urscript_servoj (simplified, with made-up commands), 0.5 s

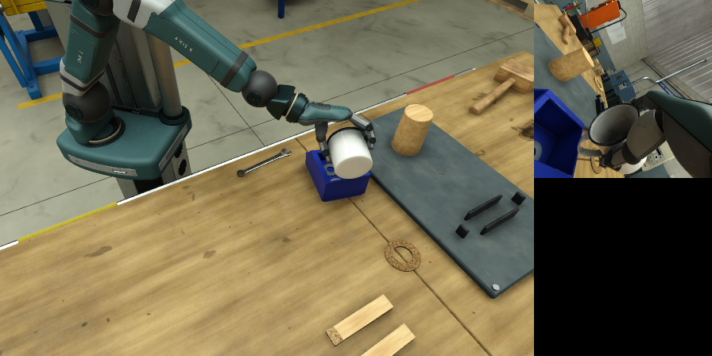R joints -88 22 101 -13 -22, 83 684 164, 25 55 -80, -27 83 49, 75, tips 15 2 125, 21 91 126, 4 93 125. Torso joints 516. Camera 703 665 734, -64 -17 -75, -27 96 1
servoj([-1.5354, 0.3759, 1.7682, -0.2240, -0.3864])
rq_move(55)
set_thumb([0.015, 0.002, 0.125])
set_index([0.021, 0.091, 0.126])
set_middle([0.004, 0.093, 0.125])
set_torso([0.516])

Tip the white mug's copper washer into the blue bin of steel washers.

servoj([-1.5707, 0.3869, 1.7658, -0.2345, -0.6922])
rq_move(94)
set_thumb([0.016, 0.028, 0.124])
set_index([0.021, 0.076, 0.126])
set_middle([0.004, 0.085, 0.125])
